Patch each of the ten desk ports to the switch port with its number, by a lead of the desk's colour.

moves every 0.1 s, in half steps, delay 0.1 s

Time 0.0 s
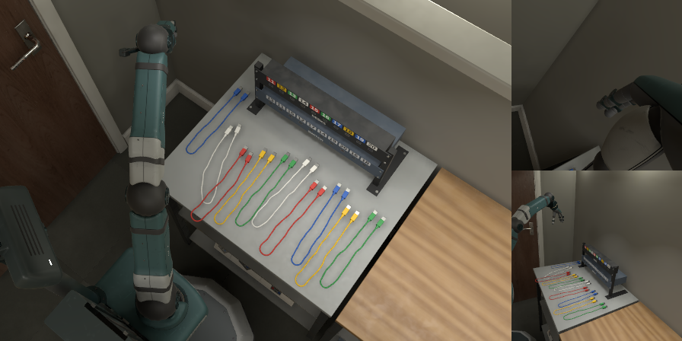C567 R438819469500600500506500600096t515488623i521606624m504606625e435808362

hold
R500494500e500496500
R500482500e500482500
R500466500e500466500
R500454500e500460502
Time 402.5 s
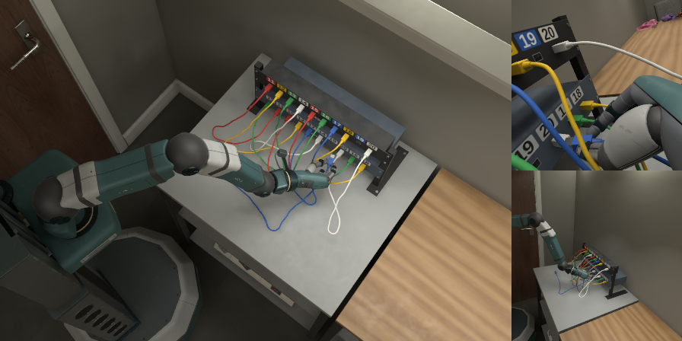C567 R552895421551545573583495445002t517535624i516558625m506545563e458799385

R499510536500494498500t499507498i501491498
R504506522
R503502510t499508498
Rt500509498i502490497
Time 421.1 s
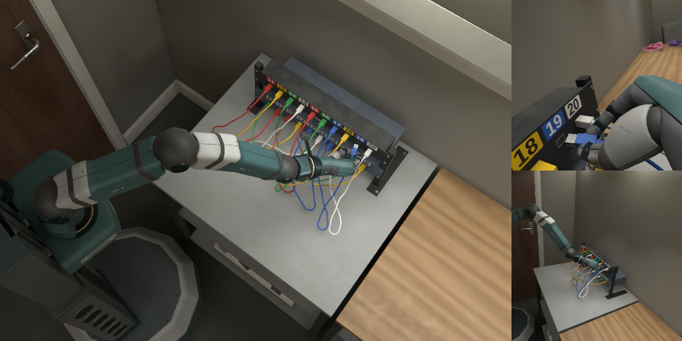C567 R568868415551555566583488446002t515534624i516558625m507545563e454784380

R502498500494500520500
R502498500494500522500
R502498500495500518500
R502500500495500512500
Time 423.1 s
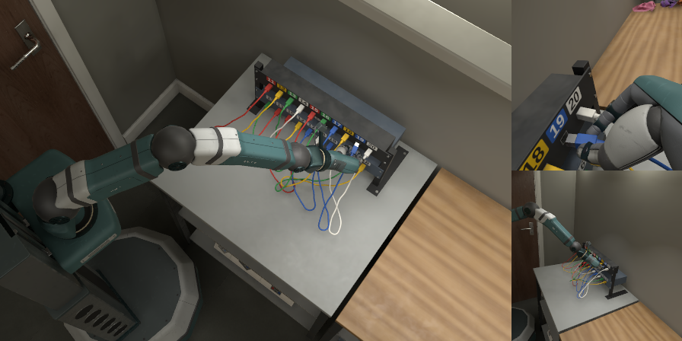C567 R568868417537565566581512443002t515534624i516558625m507545563e453783381

hold
R504498500
R504498502
R504500502
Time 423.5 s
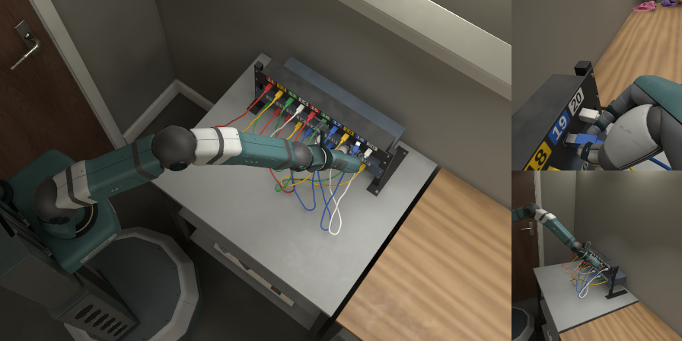C567 R569868418537565566581512443002t515534624i516558625m507545563e454784381

R504500504500500500500
R504500506
R504500506
hold
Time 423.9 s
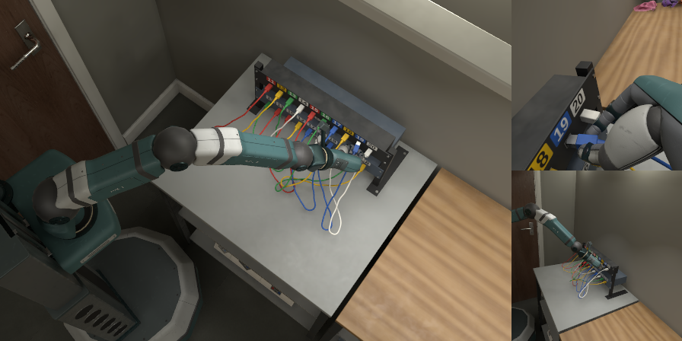C567 R570868418536565566581512443002t514535624i516558625m507545563e454784381

hold
hold
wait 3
R501498510
R499496514500498500500
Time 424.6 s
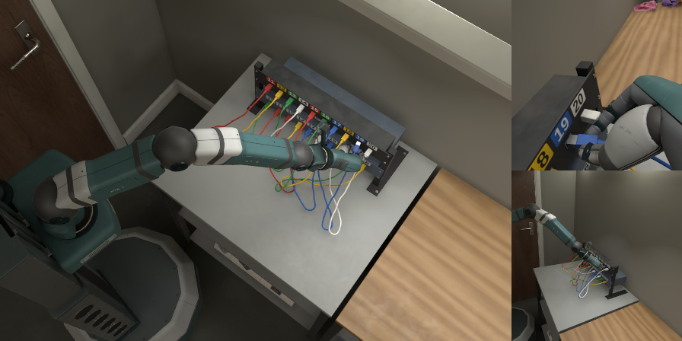C567 R570868418536565566581512443002t514535624i516558625m507545563e454784381

R499496516
R497498518500498500500
R498500520
R501500518
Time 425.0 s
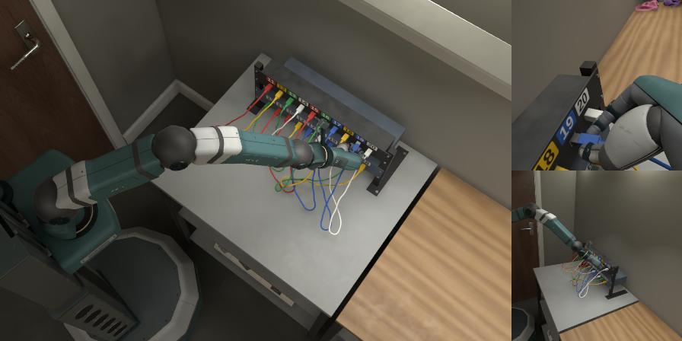C567 R569867420536565567582512444001t514535624i516559625m507545563e454784382

hold
hold
hold
hold
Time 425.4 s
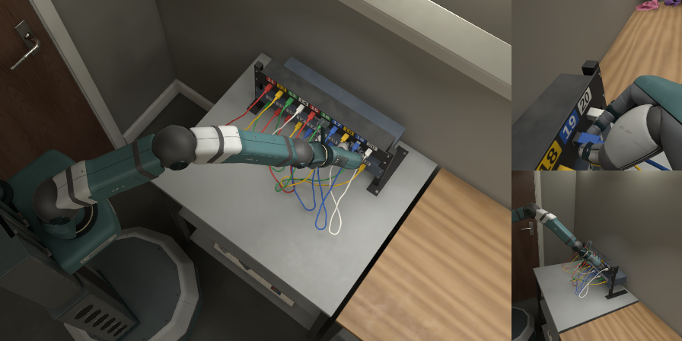C567 R569867420536565567582513444001t514535624i516559625m507545563e454784382

hold
hold
hold
R499500508
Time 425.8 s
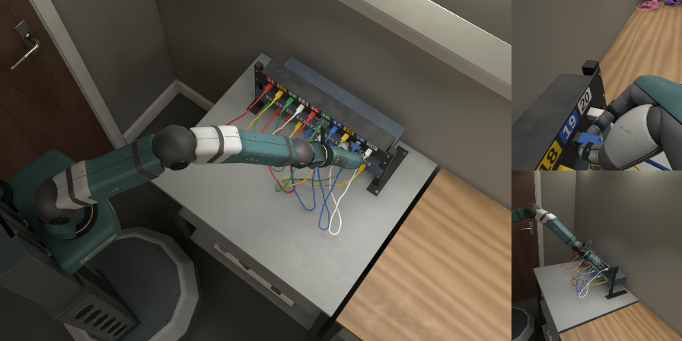C567 R569867420536565567582513444001t514535624i516559625m507545563e454784382

R500500504
R500500504
hold
hold
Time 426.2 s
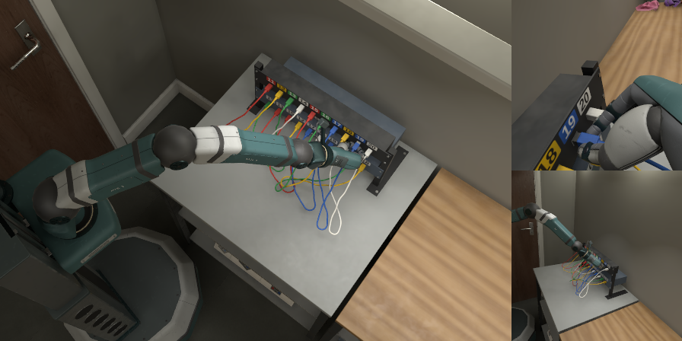C567 R569867420536566567582512444001t515535624i516558625m507545563e454784382

R498500506
hold
hold
R499500508t501508498i501491497
R498500506500500498500t499500500i500499500
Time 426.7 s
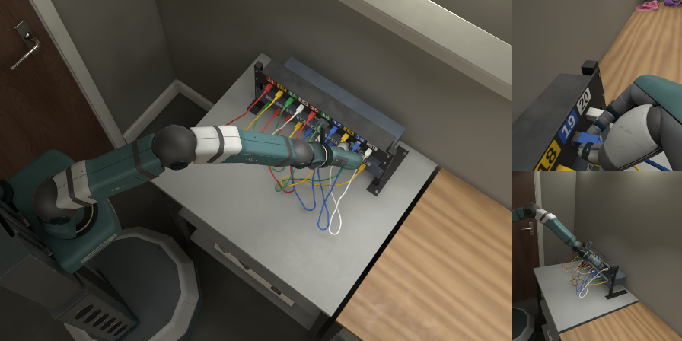C567 R569867420536566567582512444001t515535624i516558625m507545563e454784382

R490502495505502490500t500498500i500502500
R483506481508504481500t500498500i500502500
R482506477508504475500
R483504483508502475500
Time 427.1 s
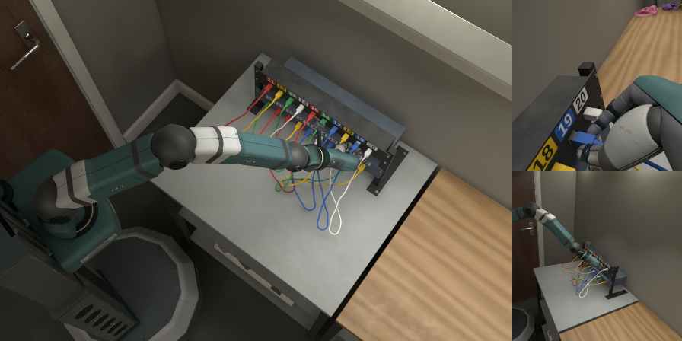C567 R567868417543560568582507443005t515532624i516561625m507545563e453782381

R490502493505502484500m500500502
R496502498500500494500t500499500i499501500m500499505
R500500500m500499504
R500500500500500500500i500501500m499499506
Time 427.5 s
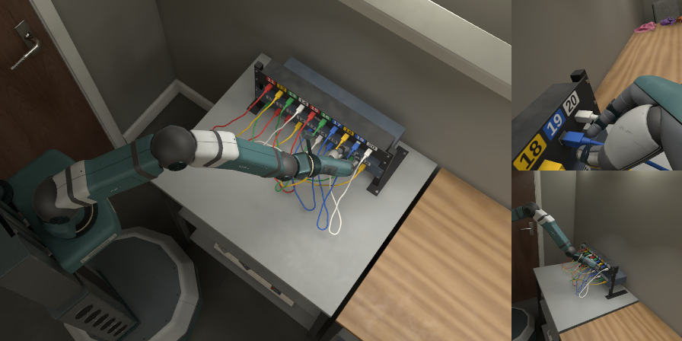C567 R566868416549553569582500442006t515532624i515561625m507544565e453783380

Rt501505500i501495500m499500507
hold
Ri500495500
Rt500504500i500495500
